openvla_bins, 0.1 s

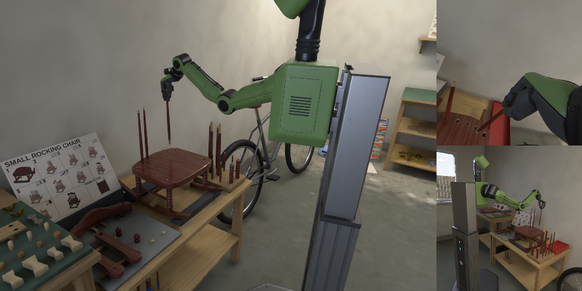R -254 -235 1483, -7 90 44, -64 -38 67, 0, tips 15 38 124, 24 51 126, 6 56 125, -10 41 61. Base. Camera 838, 3 -92 -39

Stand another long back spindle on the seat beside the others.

114 134 120 128 118 123 0 128 128 128 128 128 128 128 128 128 128 128 128 128 128 128
